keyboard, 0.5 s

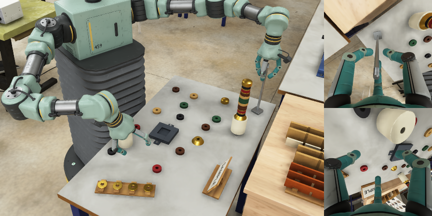R -94 804 853, 35 89 30, 68 -46 57, 90, tips 0 -53 146, 46 26 147, -46 26 147. L 424 700 1139, 0 100 0, -51 0 -86, 28, tips 0 22 147, 19 -11 147, -19 -11 147. Base. Camera 888, 0 61 79, 100 -1 0

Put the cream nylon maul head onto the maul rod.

R> a10 r7 w7 e4 L> d1 r1 s1 x8 thumb 0 -5 0 index -4 2 0 middle 4 2 0
